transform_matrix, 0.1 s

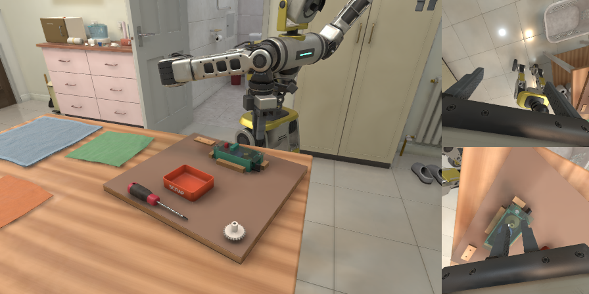R 254 -407 1060, 0 0 -100, 90 -43 0, 21. L 386 265 1375, 0 0 -100, 0 -100 0, 110. Base. Camera 733 -957 1400, -67 57 -47, 65 76 0
right matrix: 0.434 0.901 0.001 0.254 0.901 -0.434 -0.002 -0.407 -0.002 0.002 -1.000 1.060; gripper: 0.021
left matrix: 1.000 0.001 0.000 0.386 0.001 -1.000 0.000 0.265 0.000 0.000 -1.000 1.375; gripper: 0.110
base: 0.000 0.000 0.000

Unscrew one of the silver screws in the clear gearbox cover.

right matrix: 0.493 0.870 -0.003 0.261 0.870 -0.493 0.000 -0.404 -0.001 -0.002 -1.000 1.039
